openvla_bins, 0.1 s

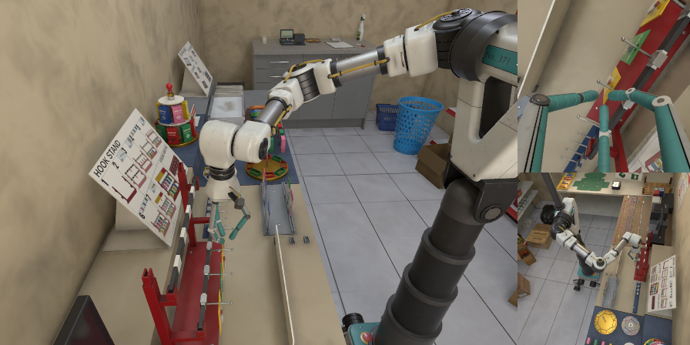R -90 172 813, -2 83 55, -100 1 -6, 16, tips 0 -16 199, 12 7 199, -12 7 200. Base. Camera 760, 0 -83 -55

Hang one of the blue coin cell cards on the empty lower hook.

137 119 141 128 127 130 45 128 128 128 128 128 128 128 128 128 128 128 128
